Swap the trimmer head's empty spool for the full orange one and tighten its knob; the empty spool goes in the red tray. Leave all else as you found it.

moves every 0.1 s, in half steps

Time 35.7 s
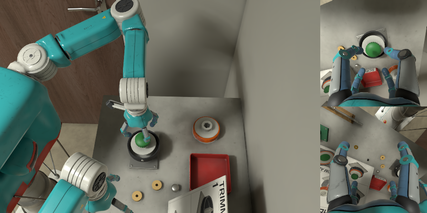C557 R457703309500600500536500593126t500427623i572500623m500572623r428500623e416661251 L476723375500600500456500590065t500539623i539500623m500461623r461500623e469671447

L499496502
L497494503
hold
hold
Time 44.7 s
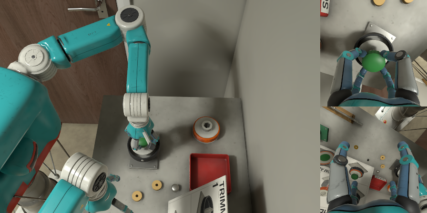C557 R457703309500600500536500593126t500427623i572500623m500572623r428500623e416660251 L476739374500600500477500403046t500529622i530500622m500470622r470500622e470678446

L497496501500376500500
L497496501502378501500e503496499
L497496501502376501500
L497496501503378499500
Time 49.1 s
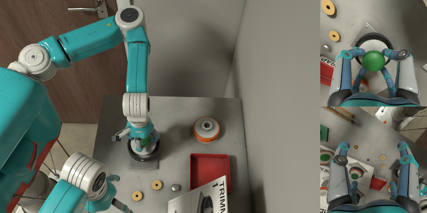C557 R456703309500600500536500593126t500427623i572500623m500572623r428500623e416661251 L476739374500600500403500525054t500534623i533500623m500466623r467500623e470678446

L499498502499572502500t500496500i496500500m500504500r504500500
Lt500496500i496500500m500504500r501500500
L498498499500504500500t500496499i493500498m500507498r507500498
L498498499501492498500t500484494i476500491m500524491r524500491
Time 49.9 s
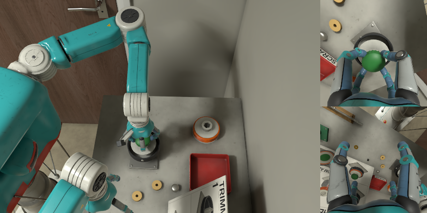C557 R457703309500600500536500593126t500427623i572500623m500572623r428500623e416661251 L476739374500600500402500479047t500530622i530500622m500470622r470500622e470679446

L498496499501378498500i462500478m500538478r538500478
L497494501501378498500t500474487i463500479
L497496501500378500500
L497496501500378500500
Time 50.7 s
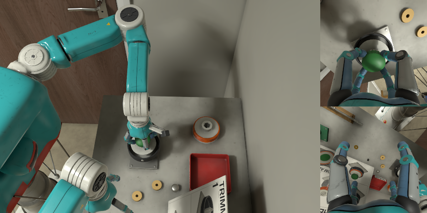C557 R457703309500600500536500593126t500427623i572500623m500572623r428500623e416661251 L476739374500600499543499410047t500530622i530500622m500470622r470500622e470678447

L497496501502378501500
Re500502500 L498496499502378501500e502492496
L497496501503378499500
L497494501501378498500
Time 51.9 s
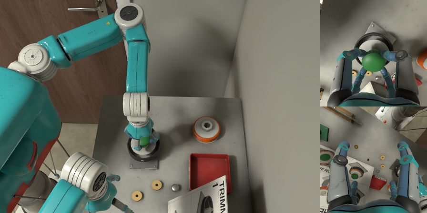C557 R457702309500600500536500593126t500427623i572500623m500572623r428500623e416661251 L476739374500600500525500597047t500530622i530500622m500470622r470500622e470676446

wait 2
L498494499t500480491i471500486m500529486r529500486
L498496499t500493498i489500497m500511497r511500497
Lt500501500i501500500m500499500r499500500
L497496501500508500500t500502500i502500500m500498500r498500500
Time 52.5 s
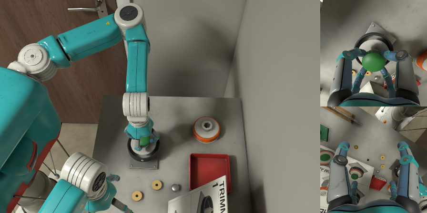C557 R456703309500600500536500593126t500427623i572500623m500572623r428500623e416661251 L476739374500600500524500597049t500531622i531500623m500469623r469500623e470676446

L497496501500550500500t500502500i503500500m500497500r497500500
L497498501499596502500t500502500m500497500
L497500501499618502500m500498500r498500500
L499500502500620500500
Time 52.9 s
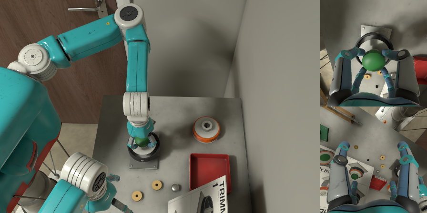C557 R457703309500600500536500593126t500427623i572500623m500572623r428500623e416661251 L476739374500600499573501568055t500534622i534500623m500466623r466500623e470677446

L497498501500622500500t500501500i502500500m500499500r498500500e500500500
L497496501500622500500t500502500m500498500
L497496501500622500500i502500500r498500500
L499498502500622500500
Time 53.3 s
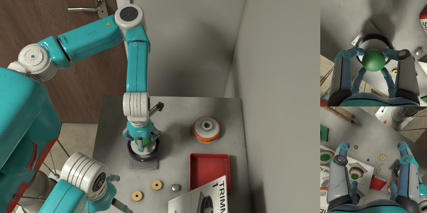C557 R456703309500600500536500593126t500427623i572500623m500572623r428500623e416661251 L476739374500600500599500486058t500536622i535500623m500465623r465500623e470677446

L498498499500624500500t500501501e500496500
L498498499498622499500m500499501
L498496499497622501500
L499498502499622502500
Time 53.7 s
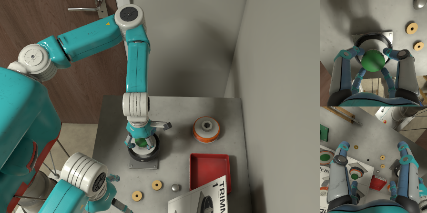C557 R456703309500600500536500593126t500427623i572500623m500572623r428500623e416661251 L476739374500600500550500413060t500537623i536500623m500463623r464500623e470677446

L499498502500622500500
L497496501500622500500
L497496501500622500500
L498498499498622499500e500498500
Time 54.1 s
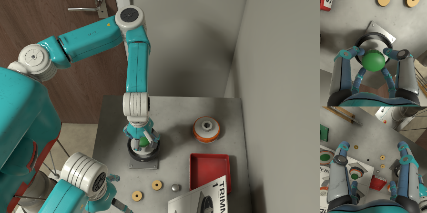C557 R457703309500600500536500593126t500427623i572500623m500572623r428500623e416661251 L476739374500600500464500407060t500537623i536500623m500463623r464500623e470679446

L498498499497622501500
L499496502500622500500
L499498502500620500500
L498498499500622500500t500495500i497500501m500505500r503500501
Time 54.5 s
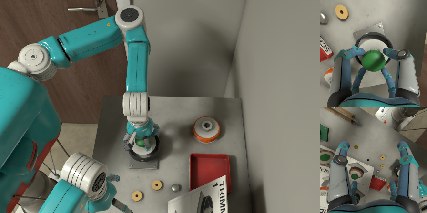C557 R457703309500600500536500593126t500427623i572500623m500572623r428500623e416661251 L476739374500600500408500460060t500537623i536500623m500463623r464500623e470679447

L498496499500622500500t500494500i496500501m500506500r504500501
L497496501500614500500t500494500e501494498
L499498502500572500500t500495500i495500500m500506500r505500500
L499498502500526500500t500498499i498500499m500502499r502500499
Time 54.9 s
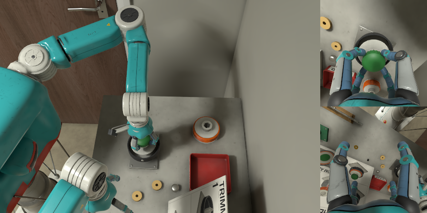C557 R456703309500600500536500593126t500427623i572500623m500572623r428500623e416661251 L476739374500600500410500544050t500531624i532500624m500468624r467500624e470678446

Lt500488496i483500494m500518494r517500494
L498496499500492500500t500478490i470500486m500531485r530500486
L498496499500450500500t500475488i467500483m500535482r533500483
L498496499500406500500t500477489i469500485m500532484r531500485
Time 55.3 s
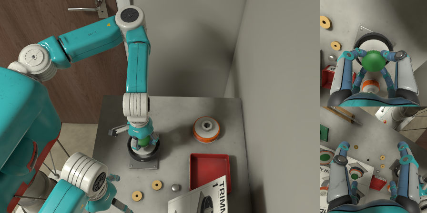C557 R457703309500600500536500593126t500427623i572500623m500572623r428500623e416661251 L476739374500600500408500539046t500529623i530500622m500470623r470500622e470679446

L497494501500384500500t500478490i471500486m500531485r529500486
L499494502500378500500t500479491m500530486r529500487
L499494502501378498500i472500487r528500487
L497494501501378498500e501492498
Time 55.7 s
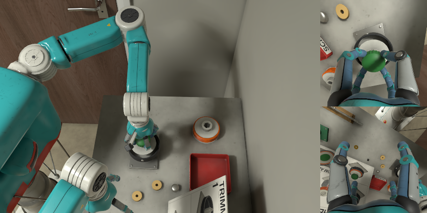C557 R457703309500600500536500593126t500427623i572500623m500572623r428500623e416661251 L476739374500600500415500448046t500529623i530500622m500470623r470500622e470679447

L497496501500378500500
L497496501500378500500
L497494501500376500500
L497494501502378501500e503496499
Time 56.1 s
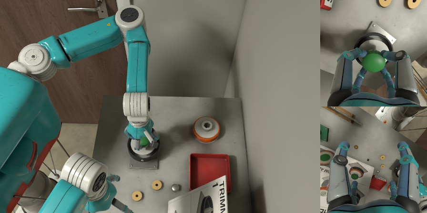C557 R457703309500600500536500593126t500427623i572500623m500572623r428500623e416661251 L476739374500600500476500403046t500529623i530500622m500470623r470500622e470678447

L497496501502378501500t500480492i473500488m500529486r527500488
L497496501501378498500
Re500502500 L497494501501378498500e500492500
L497494501500378500500
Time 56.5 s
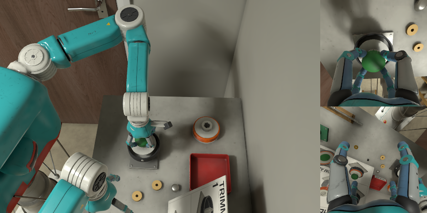C557 R457703309500600500536500593126t500427623i572500623m500572623r428500623e416661251 L476739374500600500570500428046t500529623i530500622m500470623r470500622e470678446

L497496501502378501500
L497494501503378499500
L497494501503378499500
L498494499500378500500e499494502
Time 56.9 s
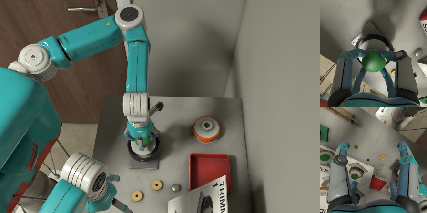C557 R457703309500600500536500593126t500427623i572500623m500572623r428500623e416661251 L476739374500600500600500510046t500529623i530500622m500470623r470500622e470677446

L498492499500378500500
L498492499500378500500
L498490499501378498500m500528487r526500489
L498490499501386498500e500488496
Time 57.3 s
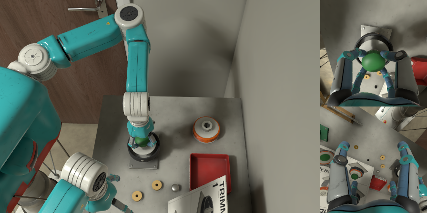C557 R457703309500600500536500593126t500427623i572500623m500572623r428500623e416661251 L476739374500600500555500584046t500529623i530500623m500470623r470500622e470677446

L498490499500428500500i474500488
L498490499500472500500
hold
hold
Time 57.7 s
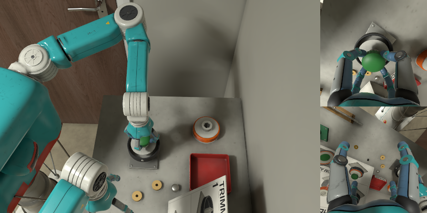C557 R457703309499600500536500593126t500427623i572500623m500572623r428500623e416661251 L476739374500600500525500597046t500529623i530500623m500470623r470500622e470675446

L498494499t500485494i480500492m500522491r520500492
L498496499t500495498i493500498m500508498r507500498
Lt500501500i501500500m500499500r499500500
L498496499499508502500t500502500i502500500m500498500r498500500
L497496501499550502500t500503500i503500500m500497500r497500500
L497498501500594500500t500503500i503500500m500496500r496500500
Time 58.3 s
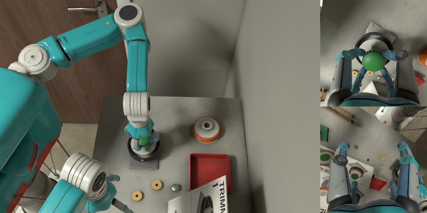C557 R457703309500600500536500593126t500427623i572500623m500572623r428500623e416661251 L476738374500600500531500595051t500532623i532500623m500468623r468500623e470676446

L497498501500616500500t500504500i504500500m500496500r496500500
L497498501500622500500
L497498501500622500500m500498500
L497498501500624500500e500496500
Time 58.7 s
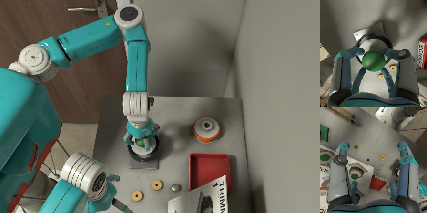C557 R457703309500600500536500593126t500427623i572500623m500572623r428500623e416661251 L476738374500600500596500529059t500537623i536500623m500464623r464500623e470677446

L499498502500622500500
L500498500500622500500
L497498501499622502500
L497496501499622502500
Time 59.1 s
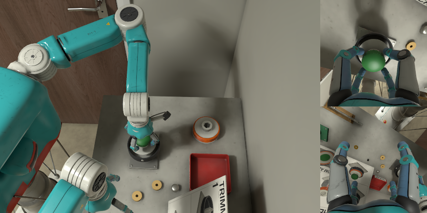C557 R457703309500600500536500593126t500427623i572500623m500572623r428500623e416661251 L476739374500600500582500443060t500537623i537500623m500464623r464500623e470677446

L497496501498622499500
L498498499498624499500
L500498500500622500500e502500501
L500498500500622500500
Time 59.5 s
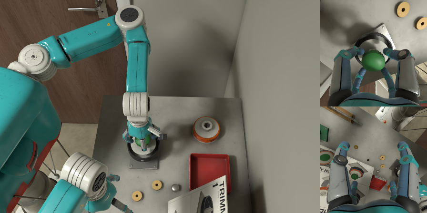C557 R457703309500600500536500593126t500427623i572500623m500572623r428500623e416661251 L476739374500600500507500400060t500537623i537500623m500464623r464500623e470678446

L497496501499622502500
L497498501499622502500
L499498502498622499500e499498502
L499496502498622499500
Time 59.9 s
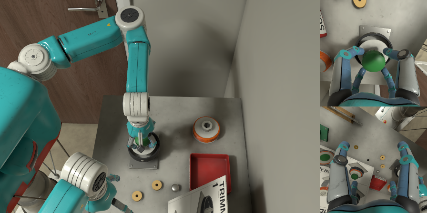C557 R457703309500600500536500593126t500427623i572500623m500572623r428500623e416661251 L476739374500600500426500432060t500537623i537500623m500464623r464500623e470678446

L497496501500622500500
L498498499500622500500
L498498499499622502500
L497496501499620502500t500496500i496500500m500504500r504500500
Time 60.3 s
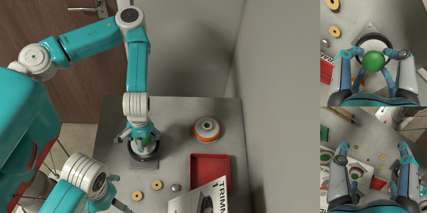C557 R457703309500600500536500593126t500427623i572500623m500572623r428500623e416661251 L476739374500600500400500504060t500537623i537500623m500464623r464500623e470679447

L497496501500622500500t500495500i495500500m500505500e501496498
L500498500500614500500m500505500r504500500
L500496500500574500500t500495500i495500500m500505500r504500500
Lt500495500i495500500m500505500r504500500
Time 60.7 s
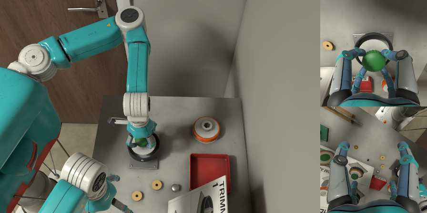C557 R457703309500600500536500593126t500427623i572500623m500572623r428500623e416661251 L476738374500600500438500578051t500532623i532500623m500468623r467500623e470679446

Lt500499500i499500500m500501500r501500500
L497498501500492500500t500488496i483500494m500518494r517500495
L497498501500450500500t500478490i469500485m500532484r531500485
L497498501500406500500t500474487i464500480m500537479r536500480
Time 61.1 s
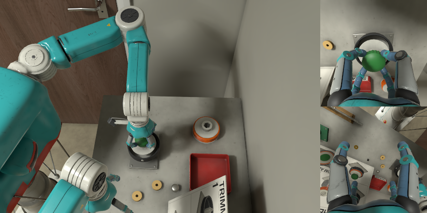C557 R457703309500600500536500593126t500427623i572500623m500572623r428500623e416661251 L476739374500600500428500570047t500530623i530500623m500470623r469500623e470679446

L497496501501384498500t500476489i467500483m500534482r533500483
L497496501501378498500t500478490i469500484m500533483r531500485e500492500
L497496501500376500500m500532484
L497496501500376500500i469500485
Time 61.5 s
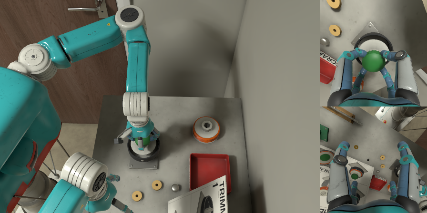C557 R457702309500600500536500593126t500427623i572500623m500572623r428500623e416661251 L476739374500600500400500501046t500529622i529500622m500470623r470500622e470678447

L497496501500378500500r530500485
L497496501503378499500
L497496501503378499500e502494496
L497496501501378498500
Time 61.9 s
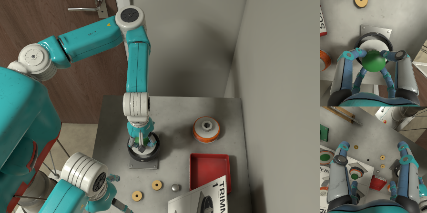C557 R457703309499600500536500593126t500427623i572500623m500572623r428500623e416661251 L476739374500600500445500416046t500529622i529500622m500470623r470500622e470678446

L497496501500376500500
L497496501500378500500
Re498500499 L497496501502378501500e501494498
L497496501502378501500
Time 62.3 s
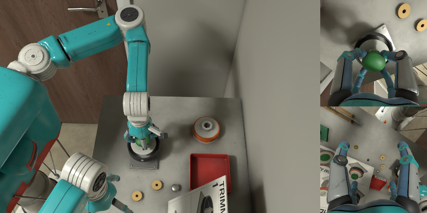C557 R457703309499600500536500593126t500427623i572500623m500572623r428500623e416661251 L476738374500600500521500402046t500529622i529500622m500470623r470500622e470678446

L497496501501376498500
L497496501501380498500
L497496501500378500500e500494496
L498496499502378501500
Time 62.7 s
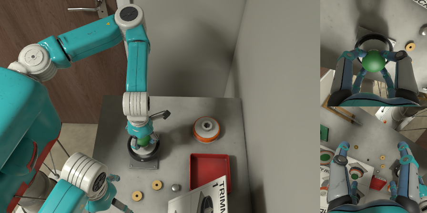C557 R457703309500600500536500593126t500427623i572500623m500572623r428500623e416661251 L476738374500600500594499465046t500530622i529500622m500470623r470500622e470677447

L498494499502376501500
L498494499500378500500
L498492499500376500500
L498492499500378500500e499494502
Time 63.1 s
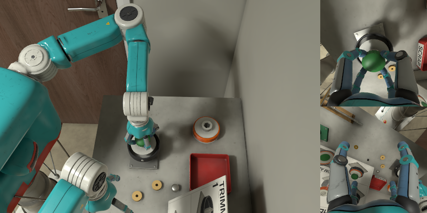C557 R457703309500600500536500593126t500427623i572500623m500572623r428500623e416661251 L476738374500600500591500542046t500529622i529500622m500470623r470500622e470677446

L498492499500378500500e500488496
L497492501501386498500
L497496501502428501500
L499496502500472500500t500479491i470499485r530499486
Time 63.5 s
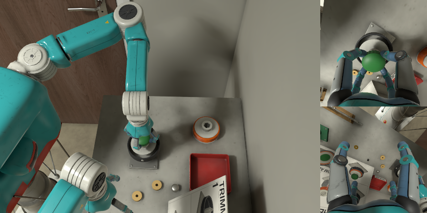C557 R457703309500600500536500593126t500427623i572500623m500572623r428500623e416660251 L476737374500600500527500596046t500529622i529500622m500470623r470500622e470675446

hold
hold
L503478510
L512462522
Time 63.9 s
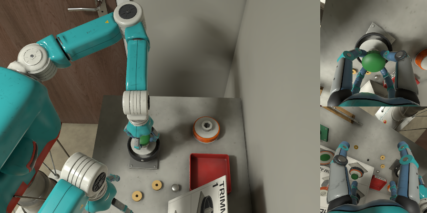C557 R457703309499600500536500593126t500427623i572500623m500572623r428500623e416660251 L476736375500600500525500597046t500530622i529500622m500470623r470500622e469674447

L530466553
L544480583
L553492597
L555500598i470499486r530499486
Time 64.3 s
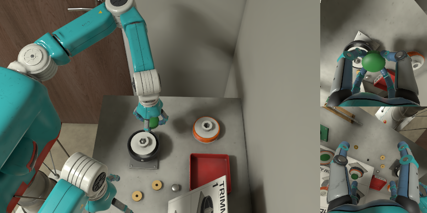C557 R457703309500600500536500593126t500427623i572500623m500572623r428500623e416660251 L485731390500600500525500597046t500529622i529500622m500470623r470500622e462671459

L549522591i470499486r530499486
L541548580i471499486m500531485r530499486
L527580554i471499486r530499486
L514596529i471499486r529499486
